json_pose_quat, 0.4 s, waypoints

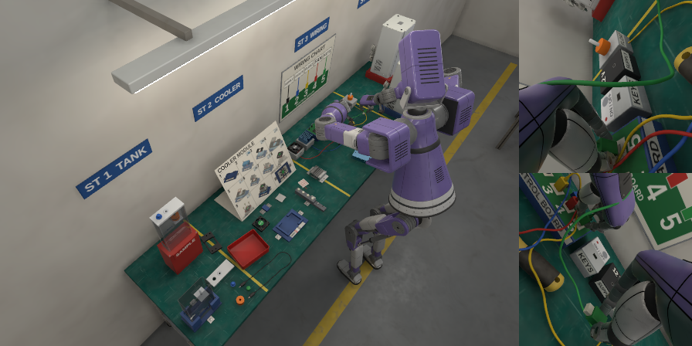R 482 -247 105, 16 -33 -93, 91 42 0, 4, tips 16 33 125, 16 59 126, 7 45 63, -10 43 57. L 595 -99 61, 42 16 -90, -52 85 -9, 3, tips 10 -33 123, 16 -58 126, 6 -45 62, -10 -43 55. Base. Camera -485 1110 1454, 53 -34 -78, -55 -83 -1
{"right": {"position": [0.482, -0.247, 0.105], "rotation": [0.159, 0.527, 0.829, -0.100], "gripper": 0.004, "thumb": [0.016, 0.033, 0.125], "index": [0.016, 0.059, 0.126], "middle": [0.007, 0.045, 0.063], "ring": [-0.010, 0.043, 0.057]}, "left": {"position": [0.595, -0.099, 0.061], "rotation": [0.228, -0.272, 0.935, 0.017], "gripper": 0.003, "thumb": [0.010, -0.033, 0.123], "index": [0.016, -0.058, 0.126], "middle": [0.006, -0.045, 0.062], "ring": [-0.010, -0.043, 0.055]}, "base": [0.000, 0.000, 0.000]}

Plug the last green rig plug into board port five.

{"right": {"gripper": 0.000, "thumb": [0.016, 0.041, 0.123], "index": [0.017, 0.051, 0.123], "middle": [0.007, 0.044, 0.064]}, "left": {"position": [0.593, -0.097, 0.054], "rotation": [0.226, -0.242, 0.944, 0.009], "gripper": 0.000, "thumb": [0.017, -0.049, 0.119], "index": [0.018, -0.040, 0.119]}}
